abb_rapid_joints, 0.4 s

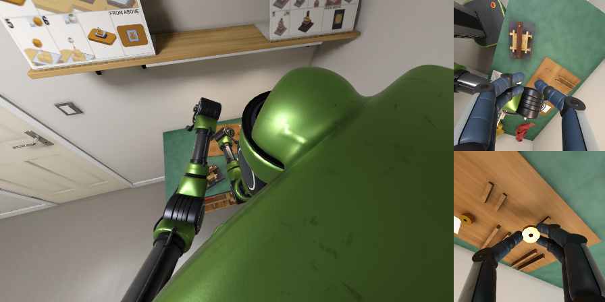R joints 37 5 83 -39 -54 -109, 450 -573 921, 19 -14 -97, 2 99 -14, 19, tips 0 -18 145, 12 19 147, -12 17 147. L joints -63 48 64 -26 -82 -140, 434 -374 1202, -1 0 -100, 94 -33 -1, 16, tips 0 17 146, 12 -16 146, -12 -16 147. Torso joints 809. Base. Head -54 57. Camera 75 -60 1801, 32 -43 -84, -81 -59 0
T_ROB_R: MoveAbsJ [37.2,4.8,82.9,-39.1,-54.0,-108.9], vmax, fine, tool0;
T_ROB_R: g_MoveTo 18.9;
T_ROB_R: Set_thumb [0.0,-17.8,145.3];
T_ROB_R: Set_index [11.5,19.3,147.0];
T_ROB_R: Set_middle [-11.5,17.1,146.5];
T_ROB_L: MoveAbsJ [-63.3,48.5,64.0,-26.4,-82.5,-139.6], vmax, fine, tool0;
T_ROB_L: g_MoveTo 16.4;
T_ROB_L: Set_thumb [0.0,17.4,145.9];
T_ROB_L: Set_index [11.5,-16.0,146.4];
T_ROB_L: Set_middle [-11.5,-16.2,146.6];
Set_torso [809.4];
Set_base [0.0,0.0,0.0];
Set_head [-53.6,57.4];

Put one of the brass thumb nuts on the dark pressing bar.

T_ROB_R: MoveAbsJ [24.4,-13.1,102.2,-49.6,-41.2,-106.3], vmax, fine, tool0;
T_ROB_R: g_MoveTo 4.1;
T_ROB_R: Set_thumb [0.0,-8.6,142.3];
T_ROB_R: Set_index [11.5,11.3,144.8];
T_ROB_R: Set_middle [-11.5,11.6,144.9];
T_ROB_L: MoveAbsJ [-63.3,48.7,63.5,-26.4,-82.2,-139.4], vmax, fine, tool0;
T_ROB_L: g_MoveTo 17.1;
T_ROB_L: Set_thumb [0.0,16.7,145.9];
T_ROB_L: Set_index [11.5,-16.3,146.5];
T_ROB_L: Set_middle [-11.5,-16.5,146.6];
Set_base [-0.1,0.0,0.0];
